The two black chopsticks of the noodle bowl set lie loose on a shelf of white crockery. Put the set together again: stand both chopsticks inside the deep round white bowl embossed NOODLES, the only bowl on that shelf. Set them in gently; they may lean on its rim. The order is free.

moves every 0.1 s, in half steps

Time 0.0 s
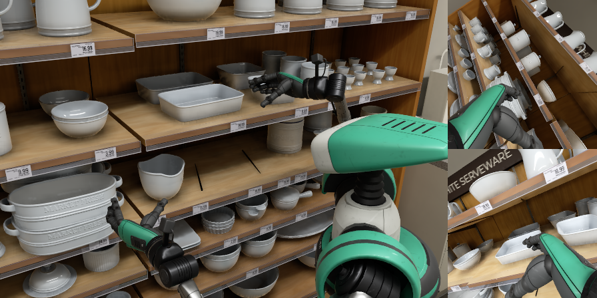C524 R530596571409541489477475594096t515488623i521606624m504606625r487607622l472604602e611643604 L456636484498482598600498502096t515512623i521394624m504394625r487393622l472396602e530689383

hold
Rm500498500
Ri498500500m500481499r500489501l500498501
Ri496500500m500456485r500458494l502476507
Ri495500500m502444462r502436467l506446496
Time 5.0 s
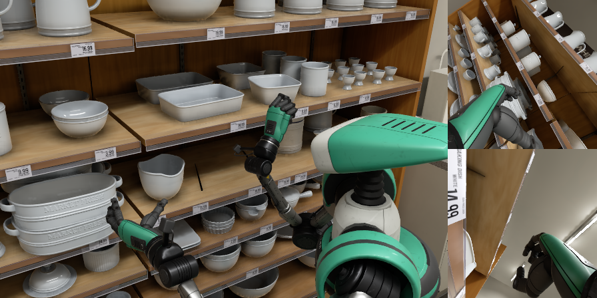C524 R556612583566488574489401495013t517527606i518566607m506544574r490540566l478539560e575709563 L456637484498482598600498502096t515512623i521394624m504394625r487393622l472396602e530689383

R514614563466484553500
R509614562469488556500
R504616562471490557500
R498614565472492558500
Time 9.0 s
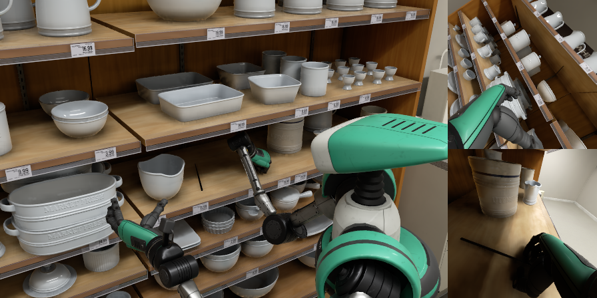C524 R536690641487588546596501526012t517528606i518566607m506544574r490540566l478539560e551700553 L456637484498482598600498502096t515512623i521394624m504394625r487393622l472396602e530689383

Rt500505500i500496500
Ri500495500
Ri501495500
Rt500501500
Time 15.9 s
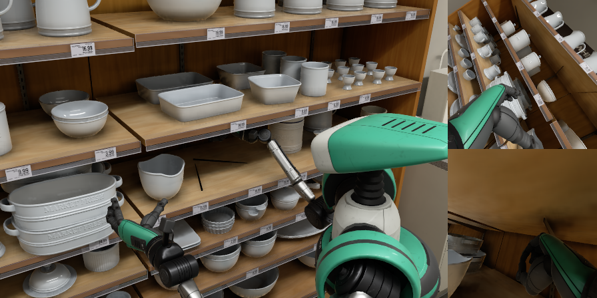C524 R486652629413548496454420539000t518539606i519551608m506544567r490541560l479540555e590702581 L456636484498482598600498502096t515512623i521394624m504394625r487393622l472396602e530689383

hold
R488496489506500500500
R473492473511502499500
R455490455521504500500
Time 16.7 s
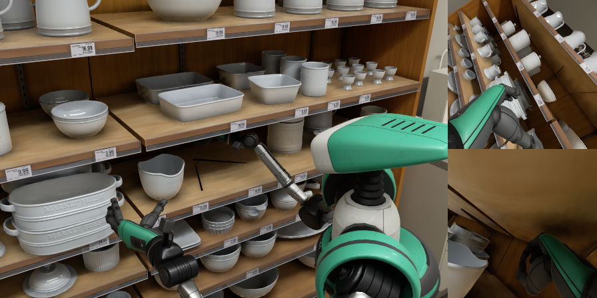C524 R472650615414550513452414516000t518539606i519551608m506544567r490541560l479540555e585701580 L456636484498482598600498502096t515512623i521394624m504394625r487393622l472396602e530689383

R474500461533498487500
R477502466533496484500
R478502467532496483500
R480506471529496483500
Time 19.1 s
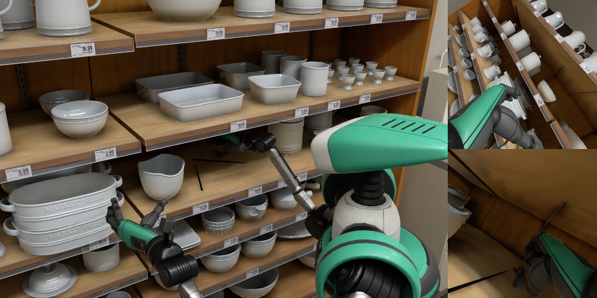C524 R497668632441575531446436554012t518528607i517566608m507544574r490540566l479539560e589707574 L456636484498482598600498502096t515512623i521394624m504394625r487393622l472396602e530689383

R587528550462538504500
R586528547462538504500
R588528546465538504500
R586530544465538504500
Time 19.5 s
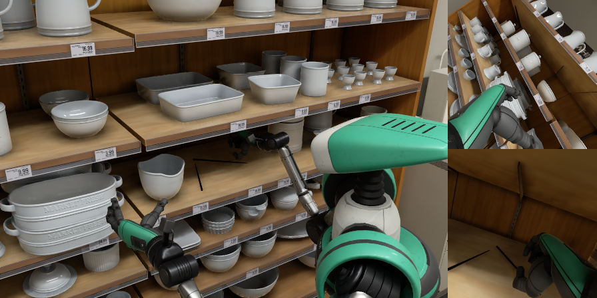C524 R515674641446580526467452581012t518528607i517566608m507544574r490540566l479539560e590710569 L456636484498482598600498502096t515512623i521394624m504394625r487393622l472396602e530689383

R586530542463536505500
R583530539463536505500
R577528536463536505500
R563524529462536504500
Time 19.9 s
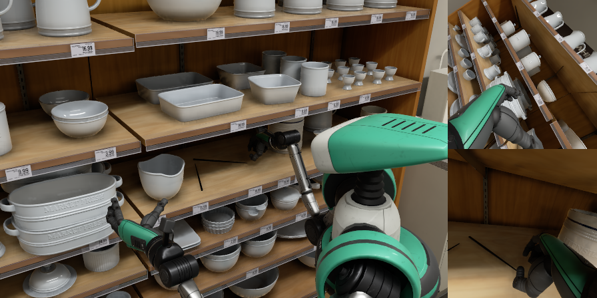C524 R532681649448584517491475596012t518528607i517566608m507544574r490540566l479539560e588711568 L456636484498482598600498502096t515512623i521394624m504394625r487393622l472396602e530689383

R544518523463534502500
R516512515469528499500
R496508507477520499500
R490502502487512499500
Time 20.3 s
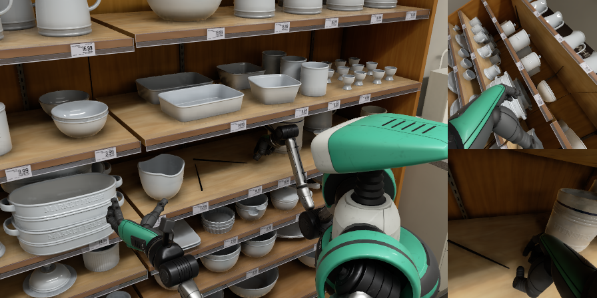C524 R535683651450586509509495599012t518528607i517566608m507544574r490540566l479539560e583707572 L456636484498482598600498502096t515512623i521394624m504394625r487393622l472396602e530689383

R496500499496504499500
R500498500
hold
R497498500
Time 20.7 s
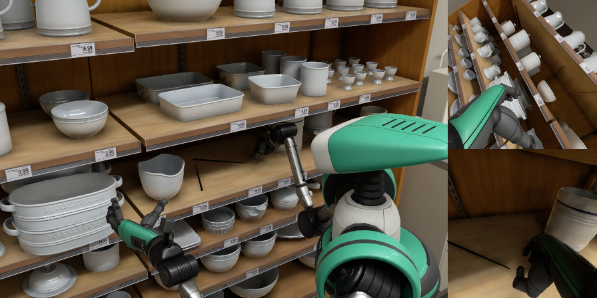C524 R535683651450586509510495599012t518528607i517566608m507544574r490540566l479539560e583707572 L456636484498482598600498502096t515512623i521394624m504394625r487393622l472396602e530689383

R483500498500500500500
R464502498497502500500
R447506496496504502500
R439510497496504502500
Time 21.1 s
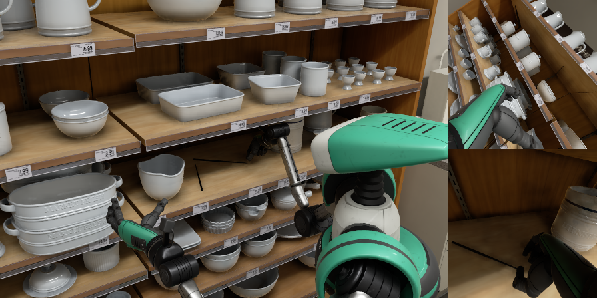C524 R527684651450586508512497599012t518528607i517566608m507544574r490540566l479539560e580706573 L456636484498482598600498502096t515512623i521394624m504394625r487393622l472396602e530689383

R440516498496504499500
R450518499496504499500
R465520501497502497500
R477522501498500496500
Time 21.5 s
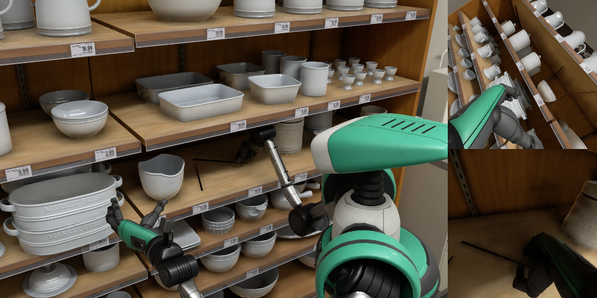C524 R517688651452587507514500599012t518528607i517566608m507544574r490540566l479539560e575704572 L456636484498482598600498502096t515512623i521394624m504394625r487393622l472396602e530689383

R486520501
R492516501500500497500
R496510502
hold
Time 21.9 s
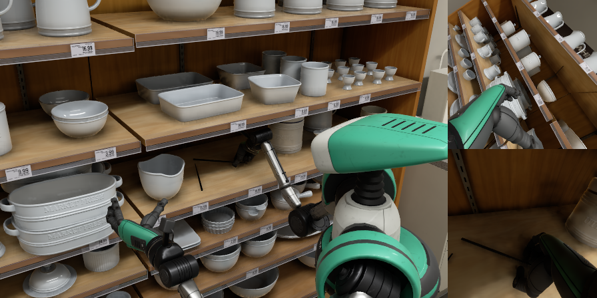C524 R516691651453588507514500599012t518528607i517566607m507544574r490540566l479539560e575704572 L456636484498482598600498502096t515512623i521394624m504394625r487393622l472396602e530689383

R500502500
hold
Rt500503500i500498500
Rt500505500i501495500
hold
Ri501495500
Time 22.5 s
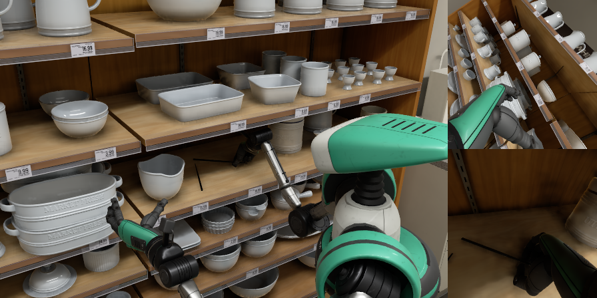C524 R516691651453588507514500599006t518532606i518562608m507544574r490540566l479539560e575704572 L456636484498482598600498502096t515512623i521394624m504394625r487393622l472396602e530689383

Ri500495500
Rt499501500
Rt499502500i500495500
Rt499503500i500495500
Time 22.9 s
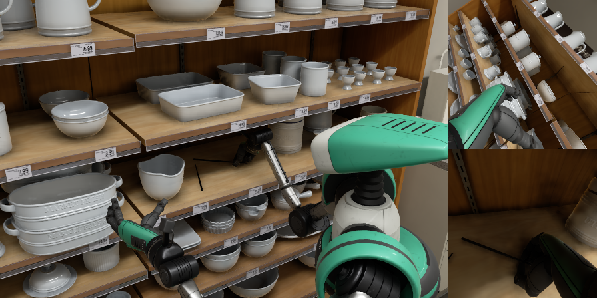C524 R516691651453588507514500599001t518534606i519557608m507544574r490540566l479539560e575704572 L456636484498482598600498502096t515512623i521394624m504394625r487393622l472396602e530689383

Rt500504500
Ri501495500
Rt500503500
Rt499503500
Rt500499499i500499499
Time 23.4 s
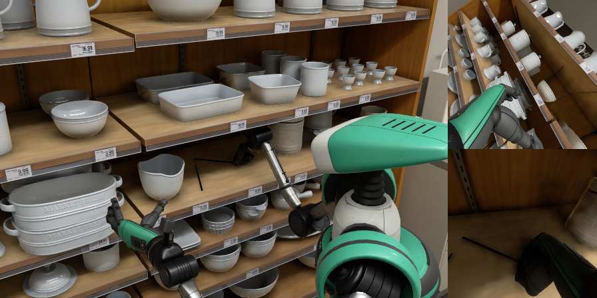C524 R516691651453588507514500599000t518537606i519552608m507544574r490540566l479539560e575704572 L456636484498482598600498502096t515512623i521394624m504394625r487393622l472396602e530689383

Rt500502498i500497498m500500499r500500498l500500498
Rm500500497r500500497
Rl501500497
Rm500500497r500500497
Rt500503499m500500497r500500497l501501498
Rt500502499m500500497l500500498
R500500500t500503499m500500497r500501498l500501498
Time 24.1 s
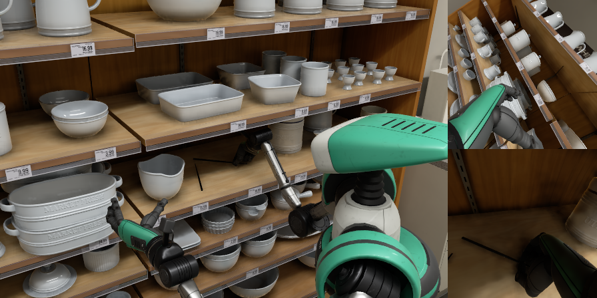C524 R516691651453588507514500599000t518536606i519552607m507544569r490540561l479540556e575704572 L456636484498482598600498502096t515512623i521394624m504394625r487393622l472396602e530689383

R500490500r500501498
R500480500i501497499m500500498l500501499
R497470500504494504500t500502499
R493468499510486509500i500498499m499500500
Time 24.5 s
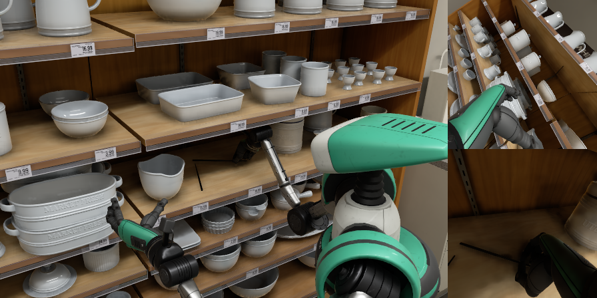C524 R515688651453588507512499599000t518537606i520552608m507544566r490541559l479541554e574703573 L456636484498482598600498502096t515512623i521394624m504394625r487393622l472396602e530689383

R489470498514478515500m500500501
R486474498517472517500r500500501e518512495
R481472497521470519500e520512496
R477468496522470517500
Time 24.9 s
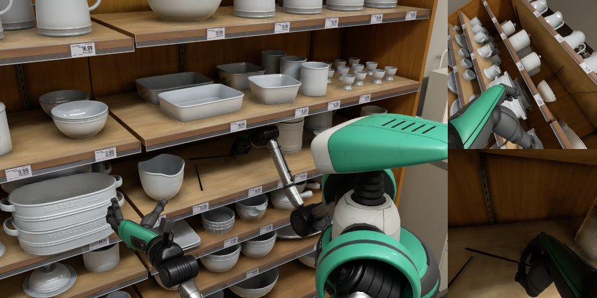C524 R512682650442581507494488599000t518536606i519552608m507544567r490541560l479541554e577705572 L456636484498482598600498502096t515512623i521394624m504394625r487393622l472396602e530689383

R477466493521470519500
R477466490521470519500
R477468490522472520500
R477466490524472518500
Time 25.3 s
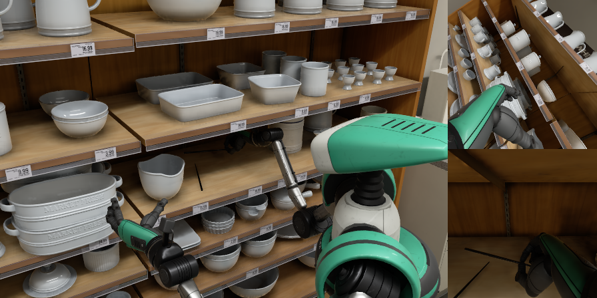C524 R506674649431572505476471593000t518536606i519552608m507544567r490541560l479541554e579706572 L456636484498482598600498502096t515512623i521394624m504394625r487393622l472396602e530690383

R478464489524472518500
R478462486524472518500
R476462482524472518500
R475462480524474518500
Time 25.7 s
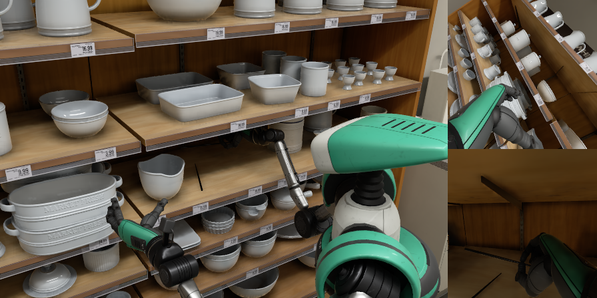C524 R501666645422562502463452580000t518536606i519552608m507544567r490541560l479541554e580706572 L456636484498482598600498502096t515512623i521394624m504394625r487393622l472396602e530690383

R475462477525474520500t501503499i501497498
R473462476527474518500t500503499r500500499
R471464472528476517500t500502499
R468466469528476517500r499500500l500500501
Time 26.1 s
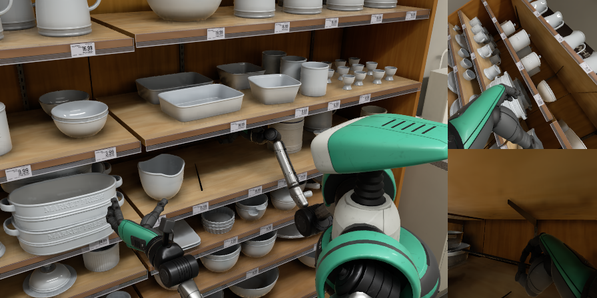C524 R495658640415553498457434561000t518537606i520552608m507544567r490541560l479541554e580705574 L456636484498482598600498502096t515512623i521394624m504394625r487393622l472396602e530690383

R464468463531478514500r500500501
R461470457532480512500
R464478460527484508500
R473486470522490506500
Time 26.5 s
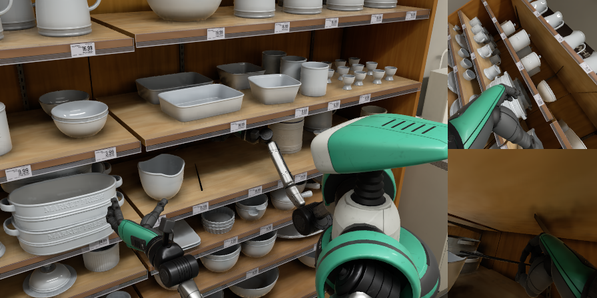C524 R487653632411546495456419539000t518536606i520551608m507544567r490541561l478541555e578704574 L456636484498482598600498502096t515512623i521394624m504394625r487393622l472396602e530690383

R485492484510494504500
hold
hold
R503500500500500500500
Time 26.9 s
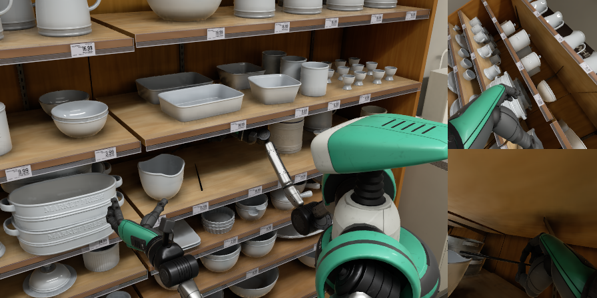C524 R485652630411545495456417534000t518536606i520551608m507544567r490541561l478541555e577704574 L456636484498482598600498502096t515512623i521394624m504394625r487393622l472396602e530690383

R500500497
R488498487506502500500
R474496472511502499500
R458494454517504499500
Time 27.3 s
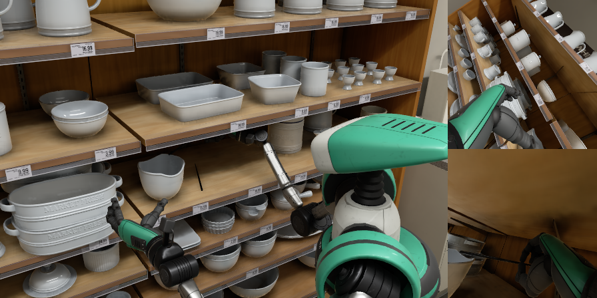C524 R482651626411546498456415530000t518536606i520551608m507544567r490541561l478541555e577704573 L456636484498482598600498502096t515512623i521394624m504394625r487393622l472396602e530690383

R447494442524506497500
R450494439529506494500
R458496444534504492500
R466500454535500488500
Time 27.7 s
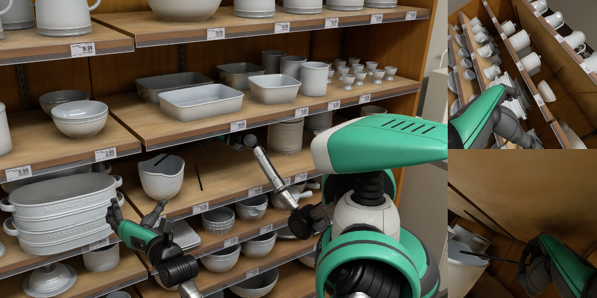C524 R472651615413548512453413513000t518536606i520551608m507544567r490541561l478541555e575705571 L456636484498482598600498502096t515512623i521394624m504394625r487393622l472396602e530690383

R474502461532498485500e495492509
R477502466532498483500e495488512
R478504467532496483500
R478504470529496483500
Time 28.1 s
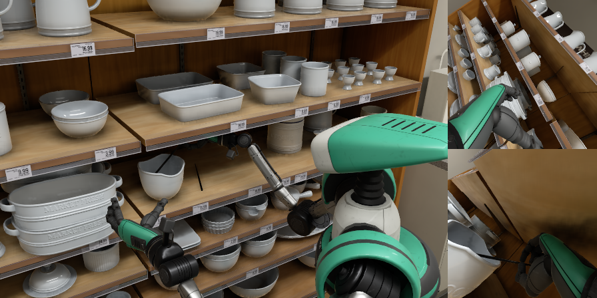C524 R467652608419555522443418492000t518536606i520551608m507544567r490541561l478541555e574703573 L456636484498482598600498502096t515512623i521394624m504394625r487393622l472396602e530689383

R480506474529496483500
R482508476526496483500
R483510480525496484500
R486510482519496488500
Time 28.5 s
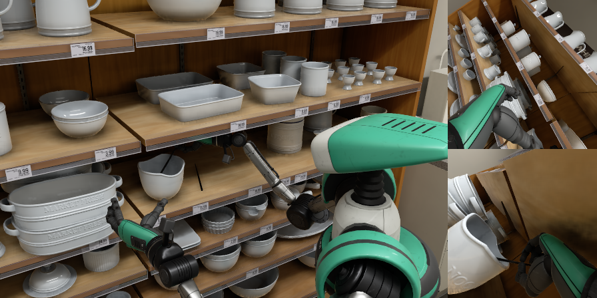C524 R464654604425559531434429477000t518536606i520551608m507544567r490541561l478541555e574699577 L456636484498482598600498502096t515512623i521394624m504394625r487393622l472396602e530689383

R491506489514498491500
R497504495507500495500
R500500497
hold
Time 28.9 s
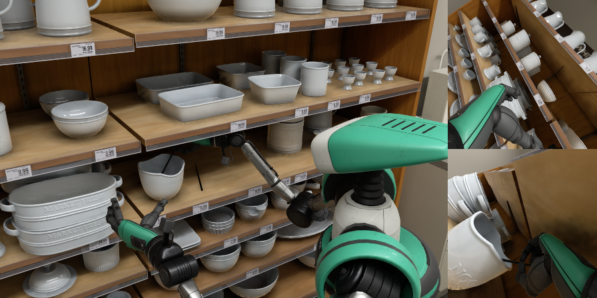C524 R463655603427560533432432473000t518536606i520551608m507544567r490541561l478541555e573698579 L456636484498482598600498502096t515512623i521394624m504394625r487393622l472396602e530689383

R500498500
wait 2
Rt501501500i500499500
Rt500499500i500499500
Ri500501500
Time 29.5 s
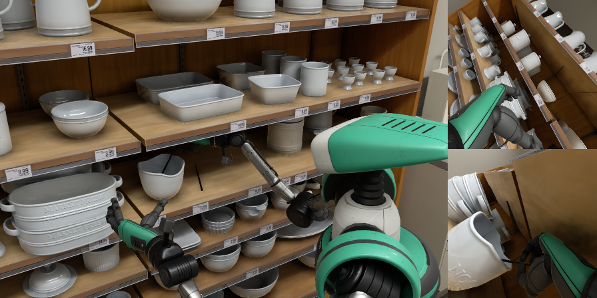C524 R463655603427560533432432473000t518536606i520551608m507544567r490541561l478541555e573698579 L456636484498482598600498502096t515512623i521394624m504394625r487393622l472396602e530689383

Rt500498500i500502500
Rt500497500i500505500m500500501r500500501
Rt500492501i499512500m500499504r500500502l500499502
Rt499491500i498513500m500499505l501498503
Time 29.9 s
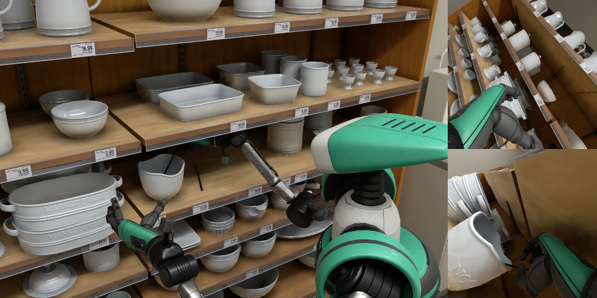C524 R463655603427560533432432473002t518533606i520557608m507544568r490541561l478540555e573698579 L456636484498482598600498502096t515512623i521394624m504394625r487393622l472396602e530689383

Rt499494500m499500505r500500502
Rt500499500r500500502l501499502
Rm500500502r500500502l500500502
Rm500500501r500500502
hold
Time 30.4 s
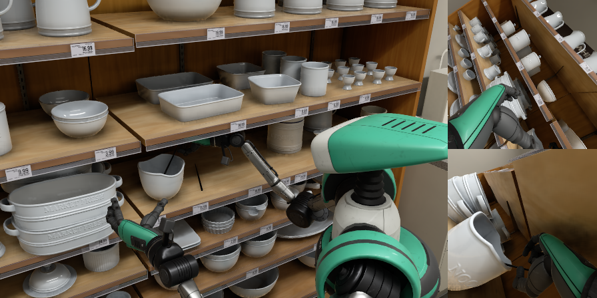C524 R463655603427560533432432473012t518528607i518566608m506543574r490541565l479539559e573698578 L456636484498482598600498502096t515512623i521394624m504394625r487393622l472396602e530689383

Rr500499501
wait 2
R504498496500498503500t500499500i500501500
R509496492500494506500
R522498487499492510500
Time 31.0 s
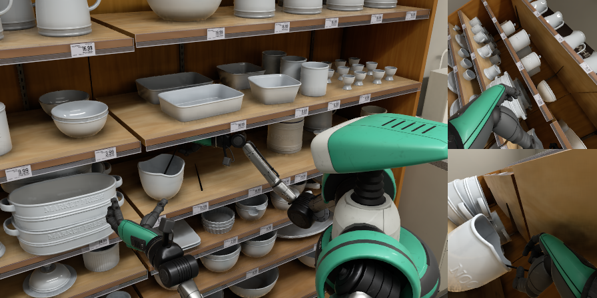C524 R464654602425558531435430472013t518527607i518567608m506544574r490540566l479539559e574699578 L456636484498482598600498502096t515512623i521394624m504394625r487393622l472396602e530689383

R536502492494488510500
R554514508485486502500
R567524527477484493500
R562536542469484481500e535496518
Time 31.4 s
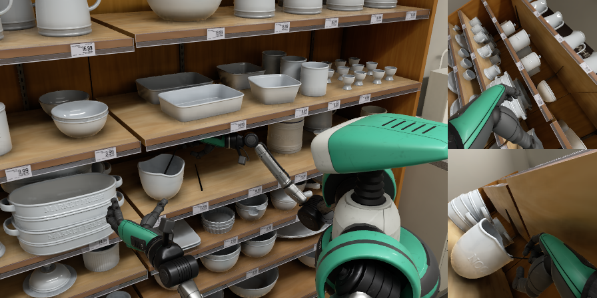C524 R475658604422561516437427474013t518527607i518567608m506544574r490540566l479539559e583702579 L456636484498482598600498502096t515512623i521394624m504394625r487393622l472396602e530689383

R548542551466486472500
R523544558463490467500
R504542562463492467500
R491542564463496467500
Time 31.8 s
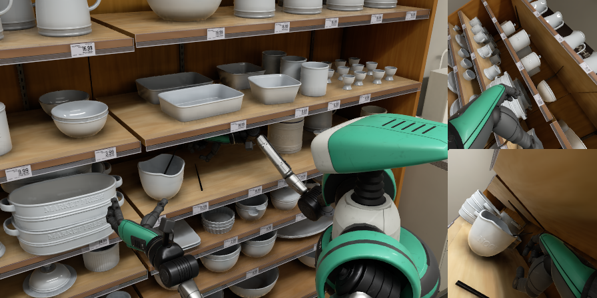C524 R480668615438578493423438487013t518527607i518567608m506544574r490540566l479539559e584696585 L456636484498482598600498502096t515512623i521394624m504394625r487393622l472396602e530689383

R487542563463498467500
R487540563464502465500
R488540559464502465500
R491540556465506464500
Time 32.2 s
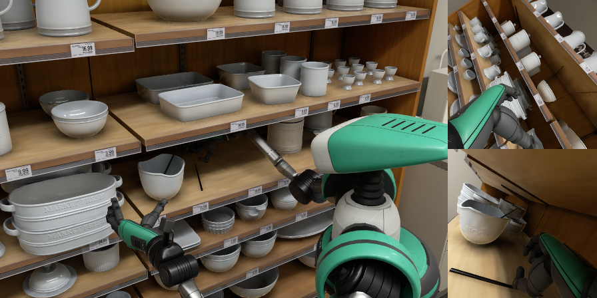C524 R478677627458586471410457502013t518527607i518567608m506544574r490540566l479539559e577684592 L456636484498482598600498502096t515512623i521394624m504394625r487393622l472396602e530690383

R493540550468506464500
R500534543469510462500
R504530535474510461500
R507522525482510466500
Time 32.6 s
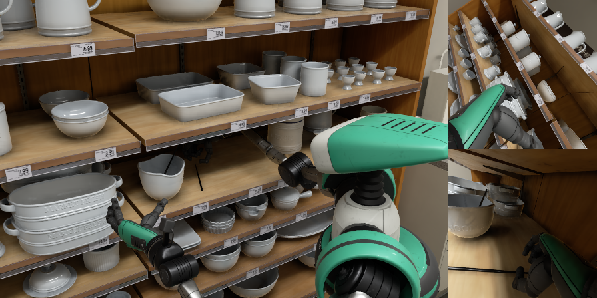C524 R480684635480587454402485515013t518527607i518567608m506544574r490540566l479539559e567669595 L456636484498482598600498502096t515512623i521394624m504394625r487393622l472396602e530690383

R508516512490508475500
R504508504496504486500
R501502501
hold
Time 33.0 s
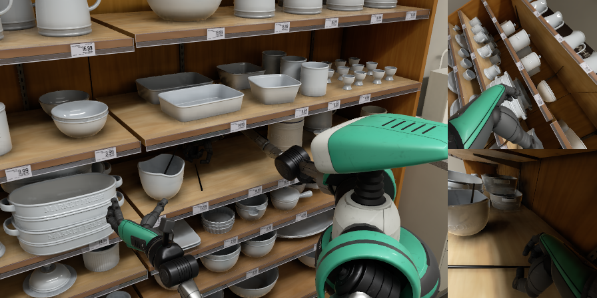C524 R481685636486587452402494518013t518527607i518567608m506544574r490540566l479539559e564663595 L456636484498482598600498502096t515512623i521394624m504394625r487393622l472396602e530690383

R500500500500500500500
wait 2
R502506504500502494500
R503514508499502489500
R503520503501502490500
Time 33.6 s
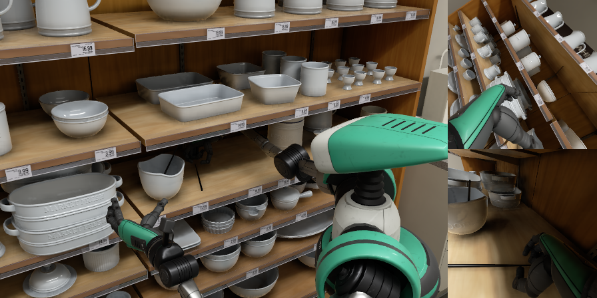C524 R481687637489587452402498519013t518527607i518567608m506544574r490540566l479539559e562660594 L456636484498482598600498502096t515512623i521394624m504394625r487393622l472396602e530689383

R501522496502500494500
R501520493504500498500
R501514493
R502508494
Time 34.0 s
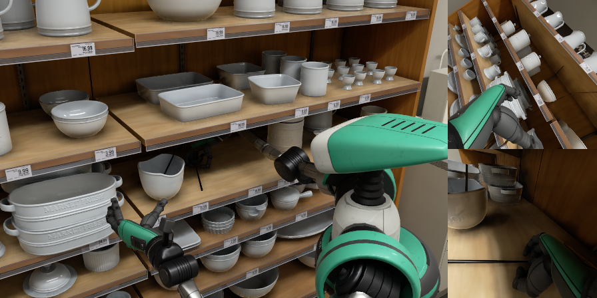C524 R481691636491588454402500519013t518527607i518567608m506544574r490540566l479539559e564664594 L456636484498482598600498502096t515512623i521394624m504394625r487393622l472396602e530689383

hold
hold
hold
R499504499
R500506500
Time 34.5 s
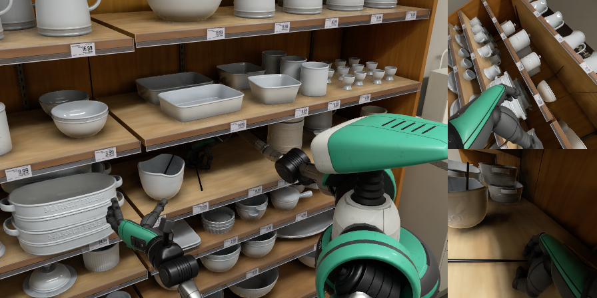C524 R481691635491588454402500519013t518527607i518567608m506544574r490540566l479539559e564665594 L456636484498482598600498502096t515512623i521394624m504394625r487393622l472396602e530689383

R500506500
Rt499499500
hold
Ri499500500
Rt499502501i500497500
Rt499504501i500495500
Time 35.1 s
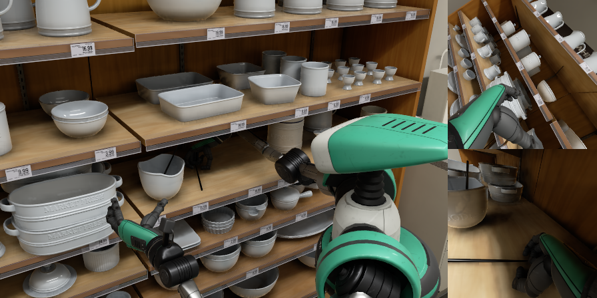C524 R481692635491588454402500519013t518527606i517567608m506544574r490540566l479539559e564665594 L456636484498482598600498502096t515512623i521394624m504394625r487393622l472396602e530689383

hold
Rt500504500i501495500
Rt499503500i500495500
Ri500495500
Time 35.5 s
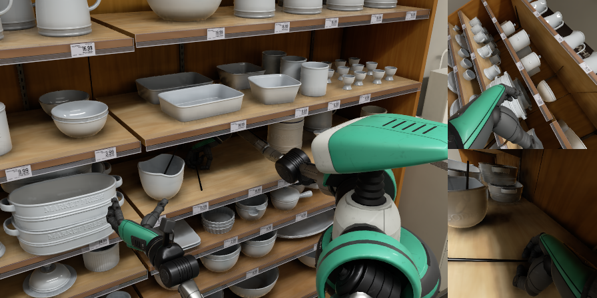C524 R481692635491588454402500519006t518531606i518561608m506543574r490540566l479539559e564665594 L456636484498482598600498502096t515512623i521394624m504394625r487393622l472396602e530689383

Rt499502500i500495500
Rt499503500i500495500
Rt500504500i501495500
Ri501495500
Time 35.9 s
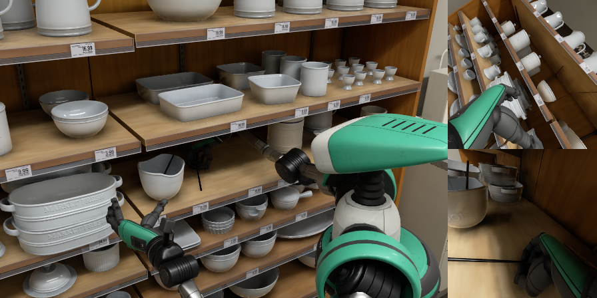C524 R481692635491588454402500519001t518534606i519555608m506543574r490540566l479539559e564665594 L456636484498482598600498502096t515512623i521394624m504394625r487393622l472396602e530689383

Rt500504500i501495499
Rt499503500
Rt499501500i499500500
Rt499501499i500498498
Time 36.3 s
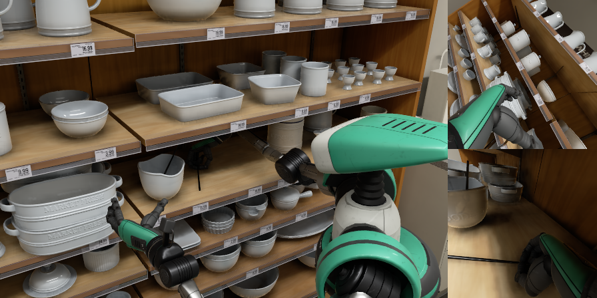C524 R481692635491588454402500519000t518536606i519552608m506543574r490540566l479539559e564665594 L456636484498482598600498502096t515512623i521394624m504394625r487393622l472396602e530689383

Rt500502498i501496497m500500497r500500497l501500498
Ri501496498
Rt500503499m500500497l501500497
Rm500500497r500500497l501500497
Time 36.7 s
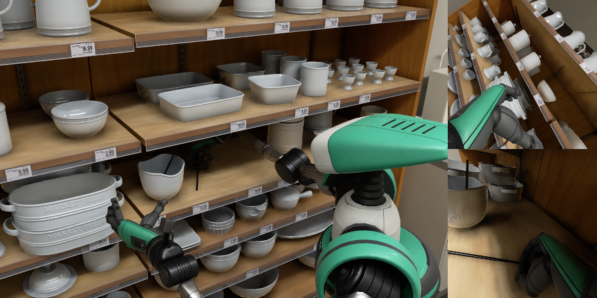C524 R481692635491588454402500519000t518536605i520552607m506544571r490540563l479539557e564665594 L456636484498482598600498502096t515512623i521394624m504394625r487393622l472396602e530689383

Rm500500497
R500502500m500500497r500500497l500500498
R500492500
R500482500m500500497r499501498l500501498
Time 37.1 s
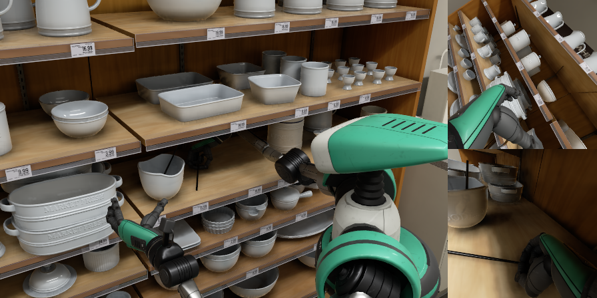C524 R481692635491588454402500519000t518536606i520551608m506544568r491540560l479539555e564665594 L456636484498482598600498502096t515512623i521394624m504394625r487393622l472396602e530690383

R506470502500504506500
R513466503498508514500t500502499i500498499m500501499l500501499
R525466508497514524500m500500501r500501500l500501500
R533464514498518533500r500501501l500500501
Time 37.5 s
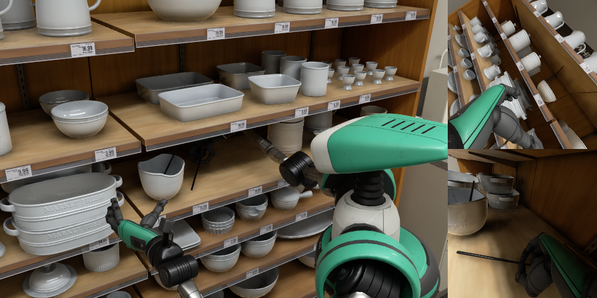C524 R483685636480587454403491524000t518536606i519551608m506544566r490541559l479540553e570670596 L456636484498482598600498502096t515512623i521394624m504394625r487393622l472396602e530689383

R544456517501518535500m500500502
R549448520504518535500
R552446517505520534500i500497499
R554450511505522534500t500503499
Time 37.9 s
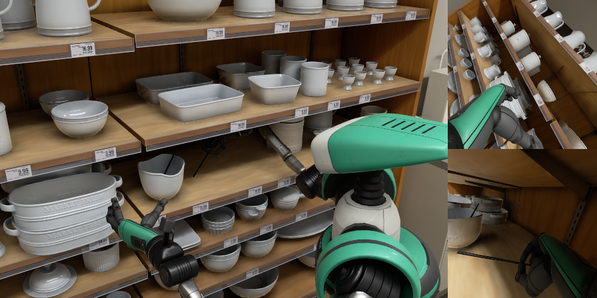C524 R491675640454579461413467536000t518536606i519551608m506544568r490541560l478540554e584682595 L456636484498482598600498502096t515512623i521394624m504394625r487393622l472396602e530689383

R556454507506522535500i501496498m500500499r500500499l500501499
R557458505508522534500t501504499m500500498
R560462502509522532500r500501498
R559464496509522529500t501505498m500500498l501500499
